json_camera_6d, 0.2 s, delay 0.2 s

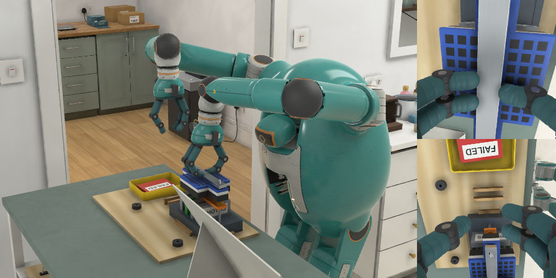R -110 -35 1826, 1 95 32, 86 -18 48, 30, tips 0 -24 145, 12 23 146, -12 23 146. L -13 98 1701, -10 96 26, 86 -5 52, 16, tips 0 19 129, 12 -14 131, -12 -14 131. Base. Camera 797, 0 -95 -32
{"right": {"position": [-0.110, -0.035, 1.826], "rotation": [-0.511, -0.272, 0.815, 0.859, -0.178, 0.479], "gripper": 0.030, "thumb": [0.000, -0.024, 0.145], "index": [0.012, 0.023, 0.146], "middle": [-0.012, 0.023, 0.146]}, "left": {"position": [-0.013, 0.098, 1.701], "rotation": [-0.508, -0.269, 0.818, 0.856, -0.050, 0.515], "gripper": 0.016, "thumb": [0.000, 0.019, 0.129], "index": [0.012, -0.014, 0.131], "middle": [-0.012, -0.014, 0.131]}, "base": [0.000, 0.000, 0.000]}

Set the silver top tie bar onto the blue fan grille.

{"right": {"position": [-0.110, -0.035, 1.826], "rotation": [-0.511, -0.272, 0.815, 0.859, -0.178, 0.480], "gripper": 0.030, "thumb": [0.000, -0.025, 0.145], "index": [0.012, 0.023, 0.146], "middle": [-0.012, 0.023, 0.146]}, "left": {"position": [-0.013, 0.099, 1.702], "rotation": [-0.508, -0.269, 0.818, 0.856, -0.050, 0.515], "gripper": 0.018, "thumb": [0.000, 0.021, 0.129], "index": [0.012, -0.016, 0.131], "middle": [-0.012, -0.016, 0.131]}, "base": [0.000, 0.000, 0.000]}
